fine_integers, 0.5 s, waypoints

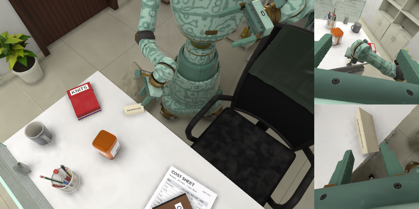R 441 -333 90, 10 -50 -86, -98 -18 -2, 45. L 407 -28 442, 21 -96 -18, -95 -24 18, 110. Camera 986 -267 977, -50 0 -87, 3 100 -2
44111,-33287,9039,21045,-17694,5905,4537,40682,-2822,44163,15815,-10525,11392,11000

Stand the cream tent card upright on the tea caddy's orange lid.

45038,-38132,4722,21199,-17474,5931,4537,40702,-2845,44144,15816,-10526,11394,11000
